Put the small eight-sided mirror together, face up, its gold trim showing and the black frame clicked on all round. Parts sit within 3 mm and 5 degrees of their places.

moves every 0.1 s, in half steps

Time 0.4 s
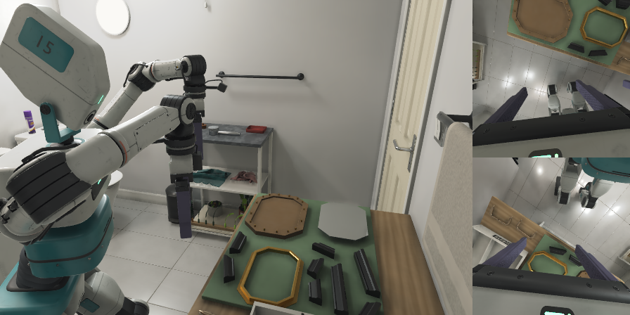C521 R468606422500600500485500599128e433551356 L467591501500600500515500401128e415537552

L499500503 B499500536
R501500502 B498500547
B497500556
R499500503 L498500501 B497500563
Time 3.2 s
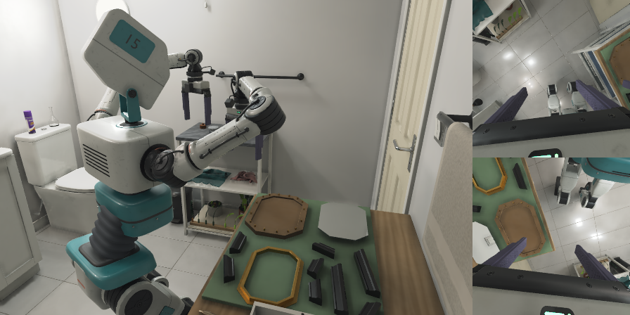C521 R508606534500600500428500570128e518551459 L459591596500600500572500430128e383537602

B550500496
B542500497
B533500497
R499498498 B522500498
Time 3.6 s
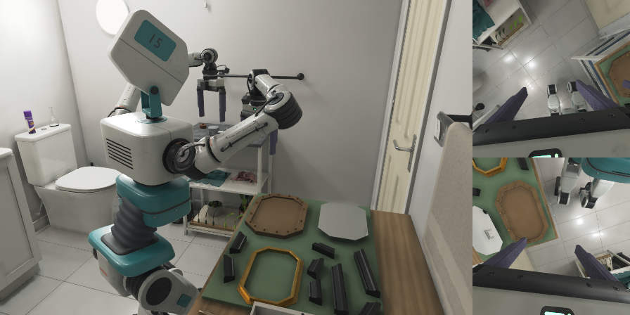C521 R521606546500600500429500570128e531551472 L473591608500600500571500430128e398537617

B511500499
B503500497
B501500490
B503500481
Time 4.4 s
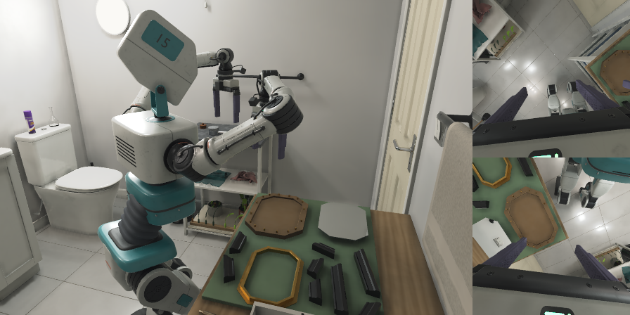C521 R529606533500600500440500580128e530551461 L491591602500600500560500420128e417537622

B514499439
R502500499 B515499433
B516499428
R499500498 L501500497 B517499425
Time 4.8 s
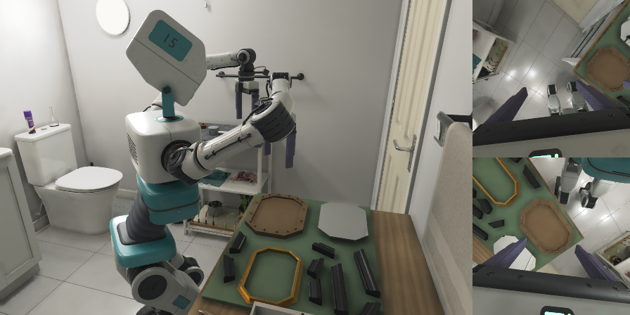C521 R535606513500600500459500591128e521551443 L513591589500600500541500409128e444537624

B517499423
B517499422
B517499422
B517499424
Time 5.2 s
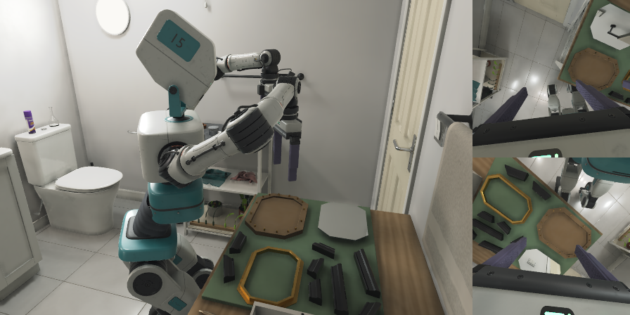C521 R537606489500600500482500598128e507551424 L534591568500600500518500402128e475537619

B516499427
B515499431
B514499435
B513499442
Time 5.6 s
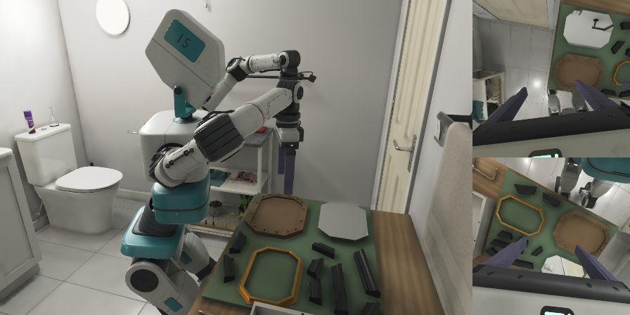C521 R534606468500600500503500600128e490551411 L547591546500600500497500400128e502537607

L501500502 B512499449
L499500503 B510499457
B507500466
B505500475
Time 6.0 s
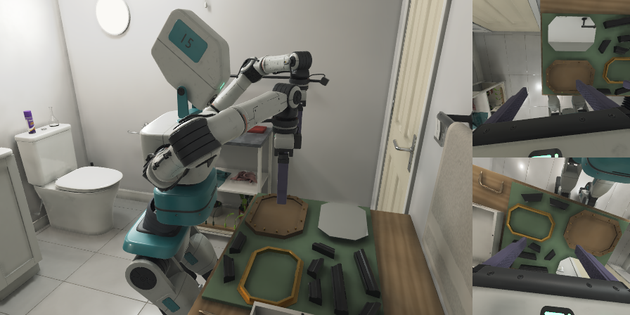C521 R530606456500600500515500599128e478551405 L553591532500600500484500401128e517537598

R501500502 B503500484
R502500503 L501500502
R501500502
L499500503
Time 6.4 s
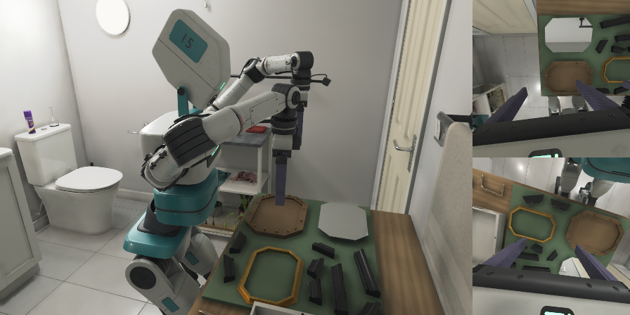C521 R530606455500600500517500599128e476551404 L554591530500600500483500402128e520537596

hold
hold
hold
hold
R519510504500516500492 L517516497500486500492
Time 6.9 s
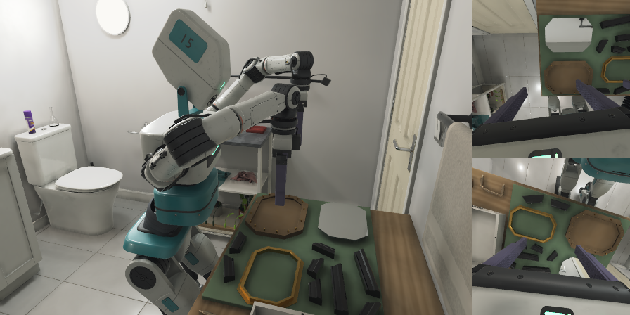C521 R530606455500600500519500598128e476551404 L554591530500600500484500401128e520537596

R542524511500536500500 L536536494500470500500
R566538518500560500500 L560558490498450501500
R583546523502580499500e553492542 L574574486498434501500
R593552524502588499500e557494549 L580582485498426501500
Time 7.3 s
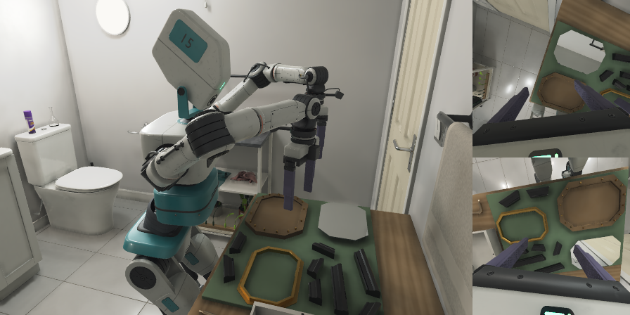C521 R546615459499600501564500576120e486550411 L568605528499600499526500403120e525541591

R594556521502592499500e561504551 L582584484498422501500
R592558522503594498500e560510554 L580584485498420501500
R590560523503594498500 L579586486499422498500
R589562524502592499500 L577588487499424498500
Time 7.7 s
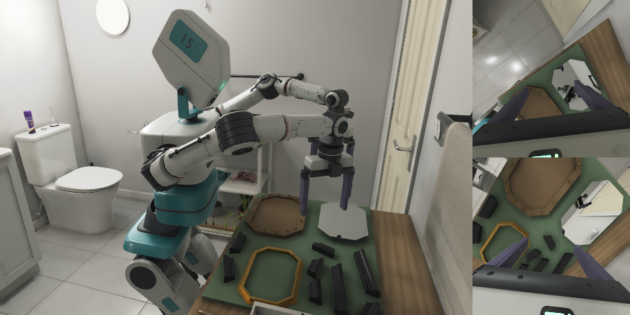C521 R566628464500600502599500515120e500552423 L586624525499600498577500436120e533551581

R585566522502586499500 L572588487498428501500e536572456
R573566518502566499500 L562584487498444501500e534580464
R556562514502544499500 L549578491499462498500e526568470
R534548509501522497500 L529558494499480498500e513546480
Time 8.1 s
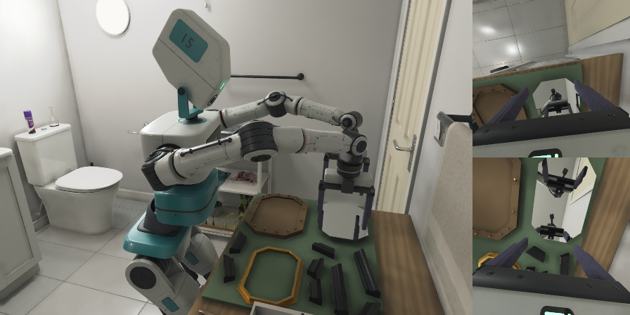C521 R580642468500600503596501471120e512561435 L598642523498600497595501469120e540567571

R517532504 L514536496
R506514501 L506516498
R503504501
R500502500500500500500 L500500500
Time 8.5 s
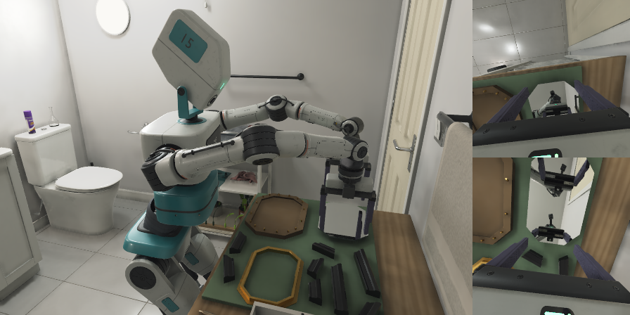C521 R582645468501600503595500470120e513564437 L599646522499600497595500470120e541571570

hold
R500500500
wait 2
R500512500 L500510500
R502524499 L500522500502500499500
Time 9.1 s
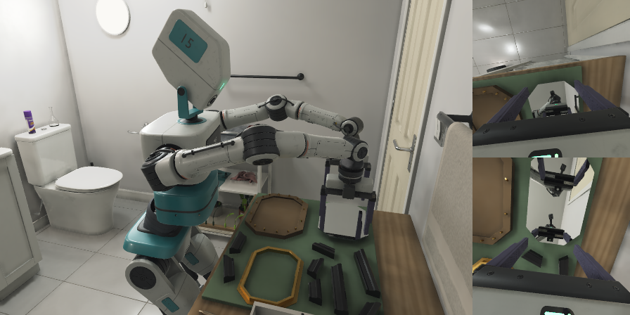C521 R582646468501600503595500470120e513564437 L599646522499600497595500470120e541571570

R503532501e507526493 L499530498
R501530502 L499530498
R500524500 L501524497
R501514502 L500516500
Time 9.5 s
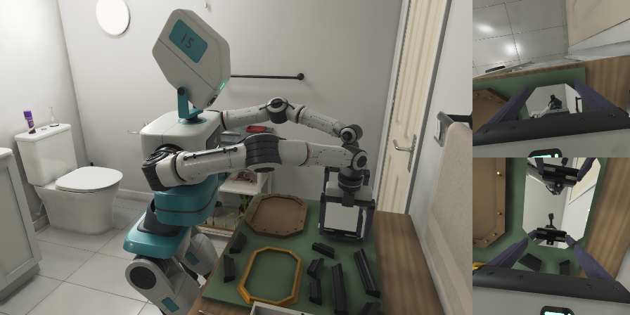C521 R582652468501600503595500470120e515569436 L599653522499600498595500470120e541574570

L499506498
R499502503 L499502498
R503500508 L497500492
R505500511 L497500488
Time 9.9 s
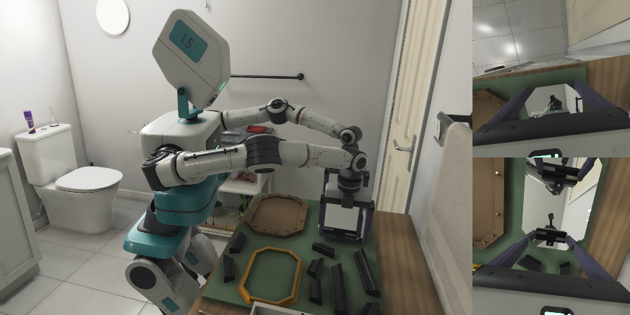C521 R582653469501600503595500470120e515569436 L598653521499600498595500470120e541574570

R504500514 L496500486
R505500518 L494500483
R506500520 L494500480
R506498520 L493498478
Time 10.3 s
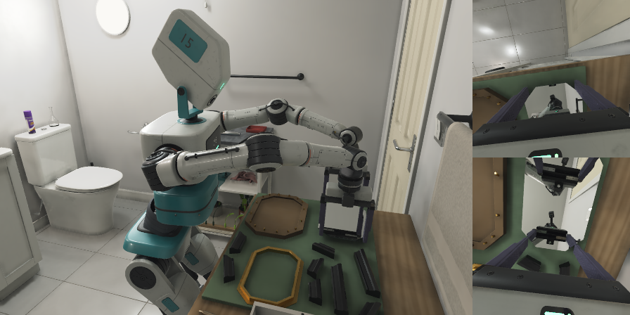C521 R582653469500600501595500470121e516570438 L599653521500600500595500470121e541575568

R502488522 L489488479
R496478524 L483478480
R476468529 L463470486
R451466535 L439468493
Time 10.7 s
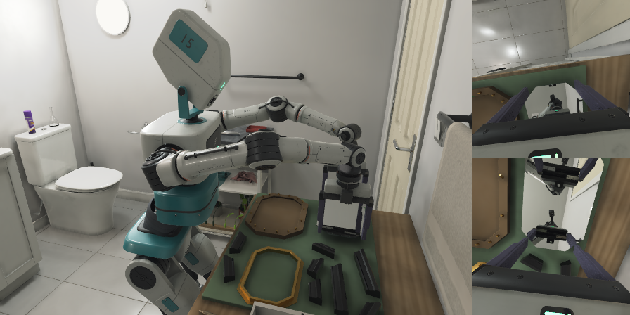C521 R580650470500600500595500470121e514567437 L596650522500600501595500470121e541570571

R430476542 L416478498
R415488544 L402490503
R408494546e464458469 L396496504e476448563
R407494547508500497500 L394496505e473452555
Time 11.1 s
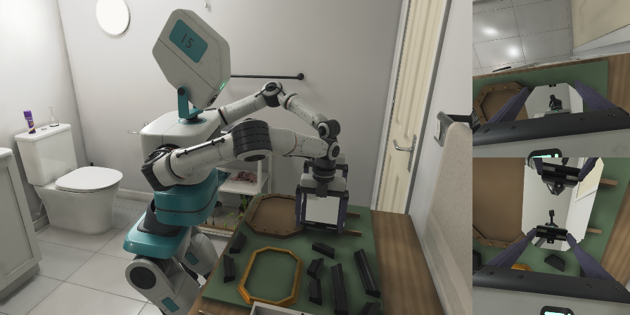C521 R561648475500600500595500470121e507557429 L578648527501600501595499470121e536558585

R407494547 L393494506e474460552
R407494547 L393494506e473466548
R411494547 L396496504e473470540
R419494544 L404496501e475474535
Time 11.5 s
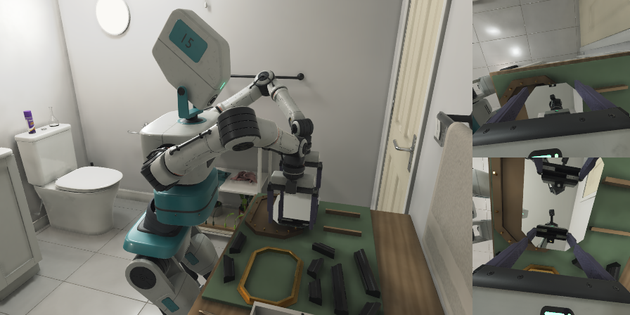C521 R540648481500600499595500470121e500550426 L556648532501600501595499470121e530549595

R435494539 L421496498e479482527
R453494534 L439496493e485488521
R478494528 L464496487
hold
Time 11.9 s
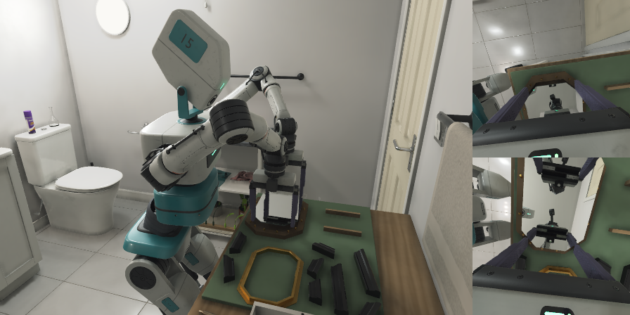C521 R528648484500600499595500469121e496546426 L544648535501600501595499470121e526546599

hold
hold
hold
hold
hold
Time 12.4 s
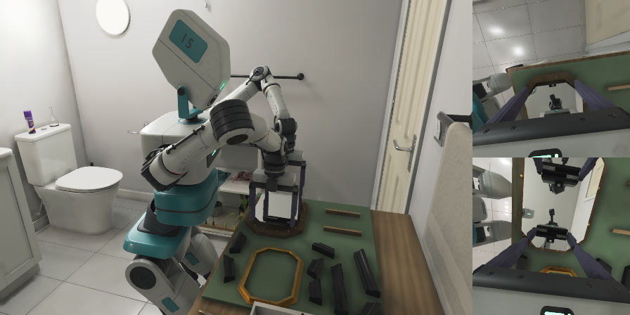C521 R528648484499600499595501469121e497547425 L544648535500600501595500470121e526546599

R508500521 L493504481
R508508523 L491510482
R508512523 L491514482
R508512521 L493516481e513520506
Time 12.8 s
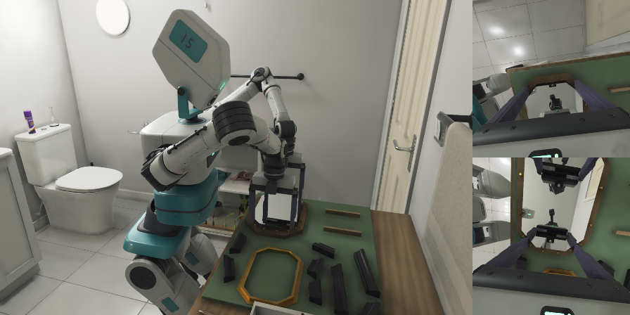C521 R528651484499600499595501470121e498547426 L544651536500600501595500470121e527547599

R510510520 L493512478e515524512
R510506520 L494508480e512520511
R508500521 L494502480e507514507
R508496521
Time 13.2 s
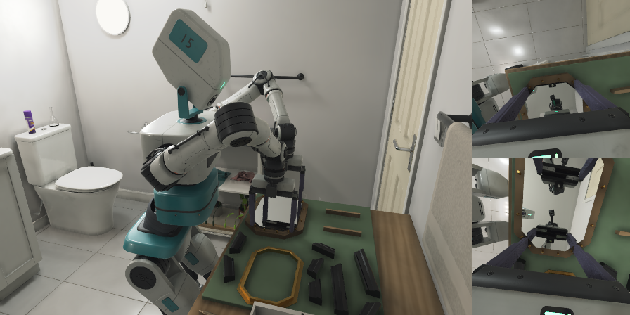C521 R528653484499600499595501470121e499548427 L544653536500600501595500470121e530550600

L493498478
L494498480489498502500
L494496480
hold
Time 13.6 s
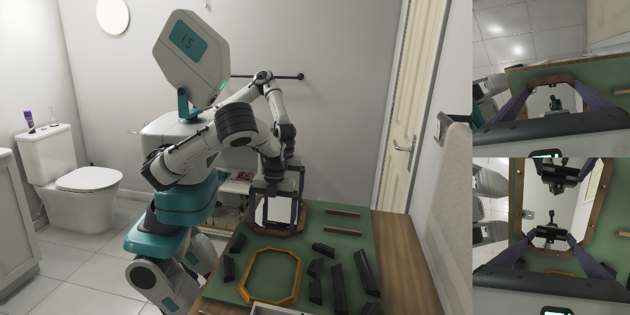C521 R528653484499600499595501470121e499548427 L544653536500600501595500470121e530550600

R507496519508500495503 L494494480492500503503
R506498513 L496496486
R505498508 L497498492
R502498503 L499500498
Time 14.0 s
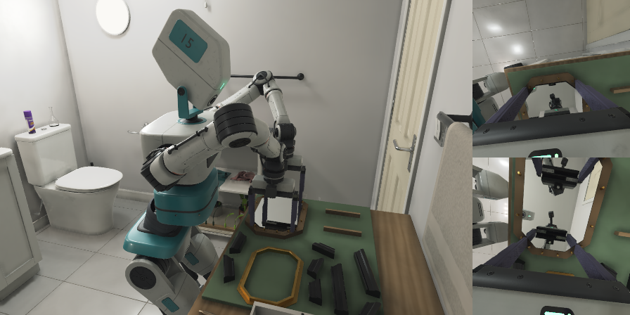C521 R528653485500600501595500470124e498548426 L544653535500600499595500470124e529551601

R499498498503500498497 L499500503
R500498496 L500498504498498501497
R498496494 L502496506
R497488495 L502488503
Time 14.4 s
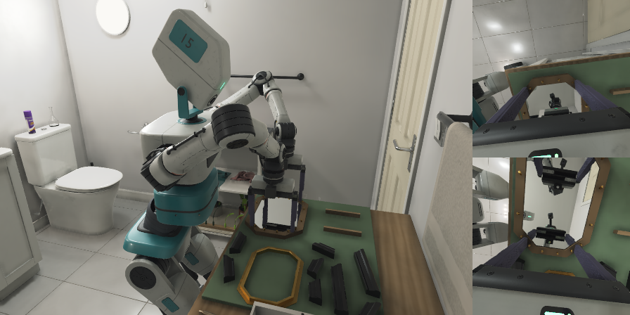C521 R528652484501600502595500470124e497548424 L544653536499600498596500471121e529551603

R498478497502500499460 L500478504498502501500
R500468496500500500460 L502466506500512500500
R503460486500500500460 L502458515502522499500
R511454450500500500460 L506444536501538497500
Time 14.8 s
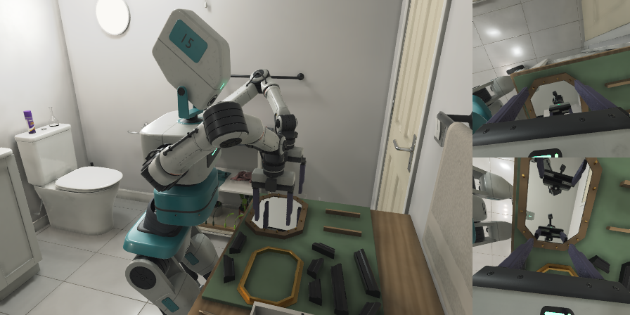C521 R528645481502600503595499470084e493547421 L545644539500600498591499459121e527550607

R516452409498500501460 L511436562499554498500e464502570
R521466380498500501460e440536420 L515440580502564499503e460510579
R527486363497500502460e446564414 L517448591502566499500e460522579
R529502354497500502462e450570428 L519456597503568501500e458530576
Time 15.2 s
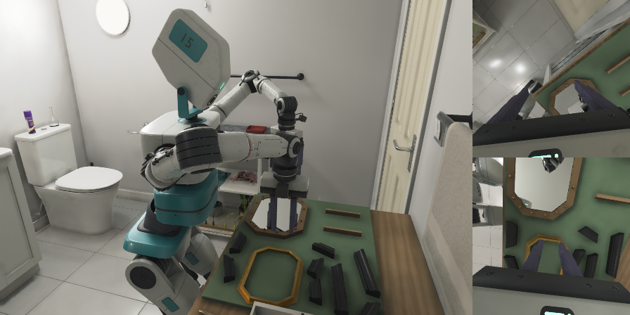C521 R533639453501600502595500470030e480555404 L548631557500600497561498421124e518553625

R526512358497500502500e454570442 L520460599504568500500
R522526373e467560459 L519466601503568498500
R519536396496500500500 L520468603503568498500
R513532438 L520472603504564500500
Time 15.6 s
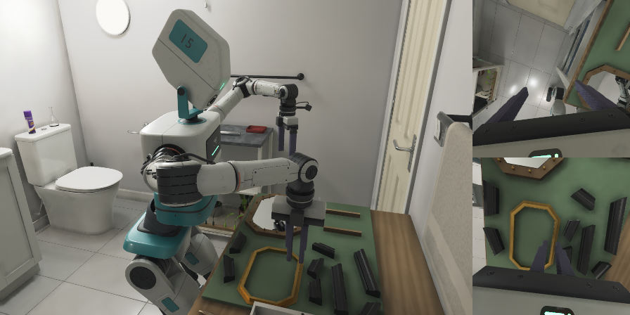C521 R538644428500600502595500470020e471568394 L552623580500600498513498401124e508561639

R506524475 L520474599504558500500
R503514493 L518480588503544501500
L515484576503530501500e475516520
L511488555
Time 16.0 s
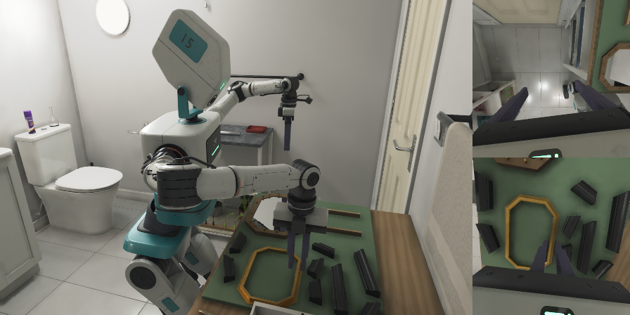C521 R538647427500600500595500470020e471569393 L556619598500600499483499401124e501568647

L507492533502504499500
L505498516
hold
L500500500
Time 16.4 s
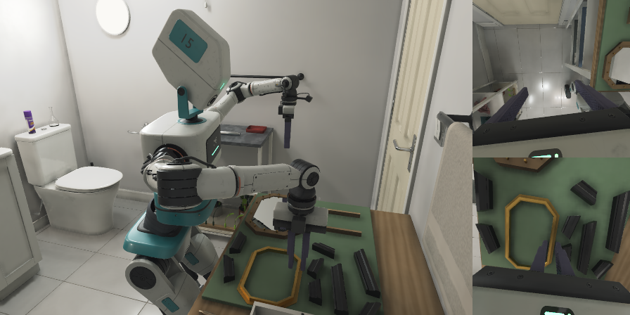C521 R538647427500600500595500470020e471569393 L556618601500600499482499402124e500569648

hold
R500502500
R500514500498502501500
R497528499e507522496
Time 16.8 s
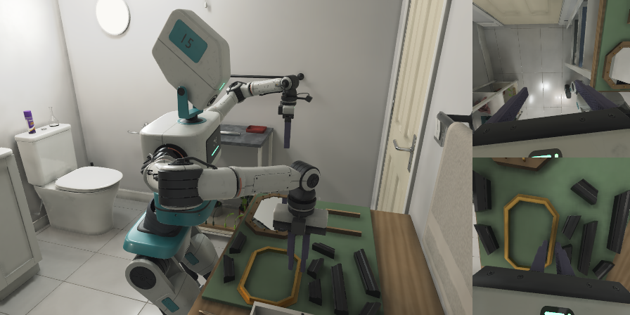C521 R538649427500600500595500469020e472569393 L556618601500600500482500402124e500569648

R499536498 L500500500
R499538498
R498530501
R500518500500500500480
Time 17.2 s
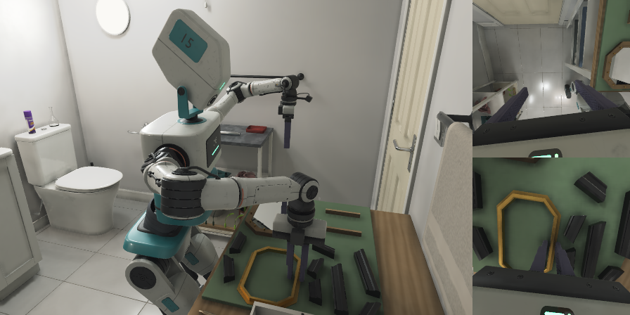C521 R538656427500600500595500469020e473574392 L556618601500600500482500402124e500569648

R500508500
hold
hold
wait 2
R500496500
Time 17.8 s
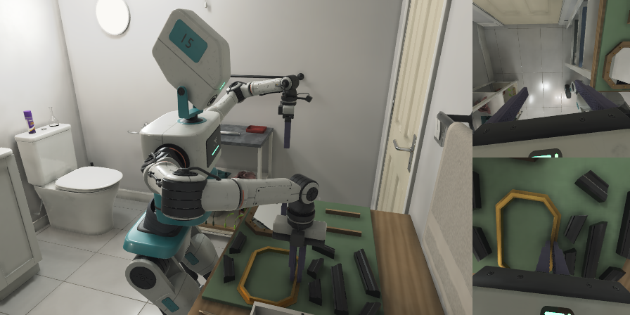C521 R538656427499600500595500469007e473574392 L556618601500600500482500402124e500569648

R500482500
R501466502
R503452512
R504444528
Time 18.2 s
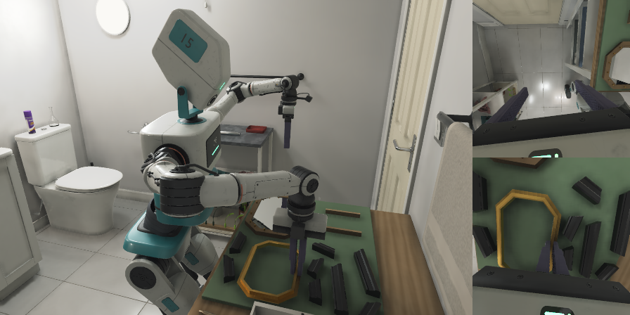C521 R538650428500600500595500469007e473572393 L556618601500600500482500402124e500569648

R511446562
R517458594e552460538
R520476618e568460552
R523492630e577468562
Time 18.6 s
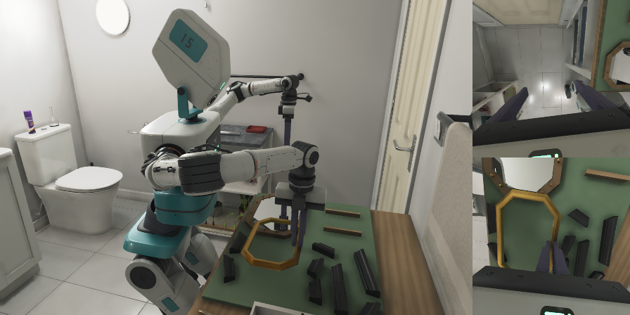C521 R542640447500600499595500469007e484564401 L556618601500600500482500402124e500569648

R523502634502498499500e579474573
R524500636e577480581
R523500634e573486589
R522502633e567490595
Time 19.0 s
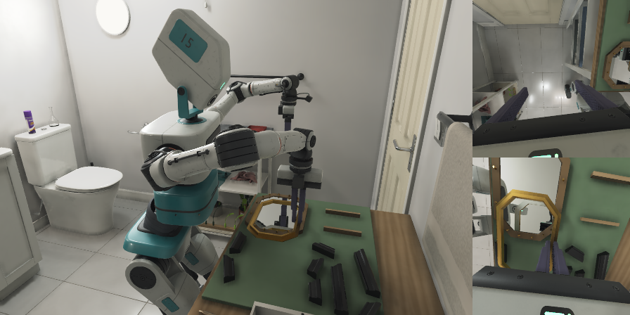C521 R547640477500600499595500470007e501559419 L556619601500600500482500402124e500569648

R522508625e558498596
R522516614
R515528587
R510534557
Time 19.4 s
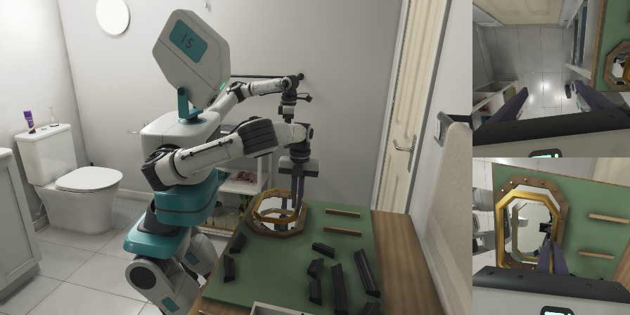C521 R551644502500600499595500470007e513560439 L556619601500600500482500402124e500569648

R507530526
R504520507
R500510500
hold
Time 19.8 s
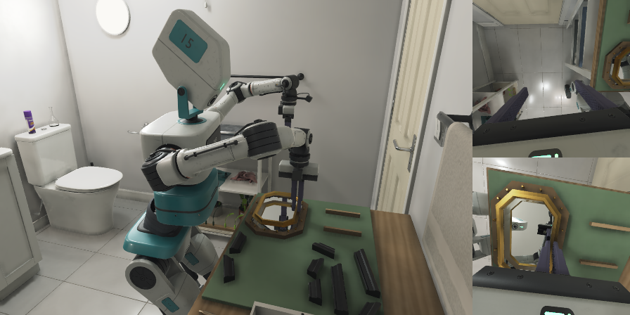C521 R551649505500600500595500470007e515563442 L556618601500600500482500402124e500569648

hold
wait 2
R501504497501500502500
R501510497500500504500
R499512498
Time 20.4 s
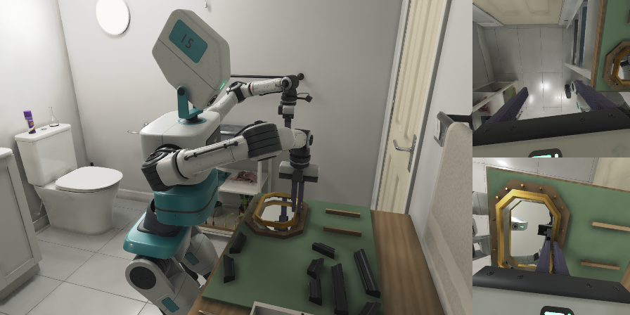C521 R551650505499600500595501470007e515564442 L556618601500600500482500402124e500569648

R500512500
R500510500
R500508500
R500506500
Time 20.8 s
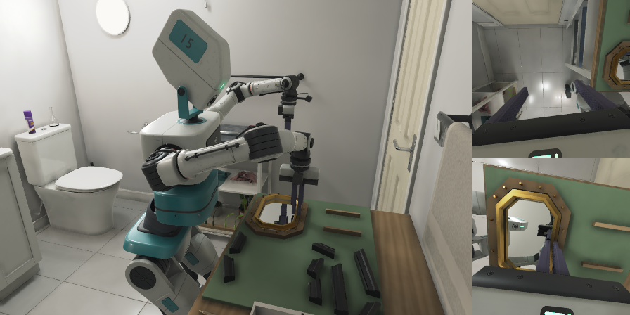C521 R552652505498600500595501470007e516565442 L556618601500600500482500402124e500569648

R500504500
R500502500
hold
hold
R499500498500500500510
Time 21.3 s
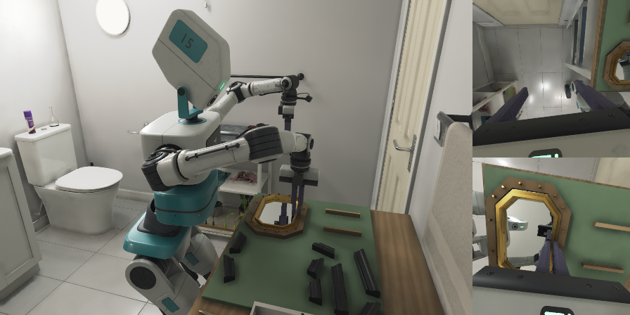C521 R552653505498600500595501470007e516566442 L556618601500600500482500402124e500569648

hold
hold
hold
R500498500
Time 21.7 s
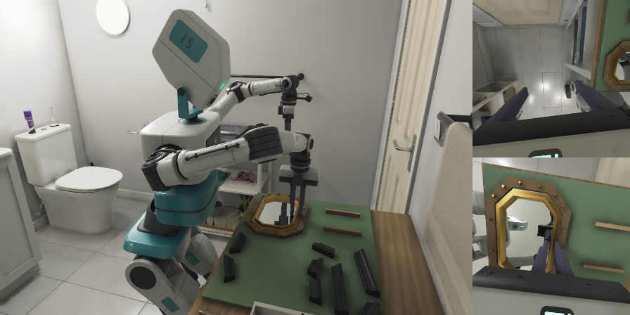C521 R551653505498600500595501470017e516565442 L556618601500600500482500402124e500569648

R500484500
R502466499500500500525
R505454490
R513448473
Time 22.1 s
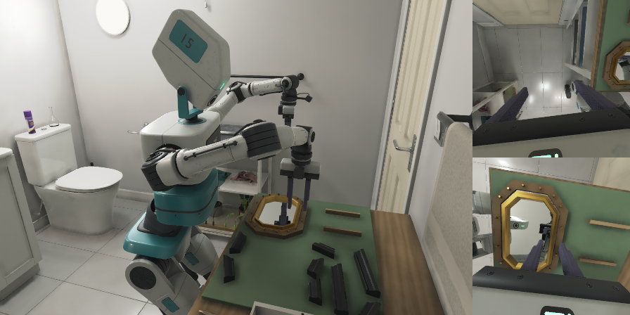C521 R552645503499600500595501470042e514563441 L556618601500600500482500402124e500569648

R528452442500496500500
R541464415500492500500e478492455
R551480394500492500500e480502449
R557494384500492500500e482514450
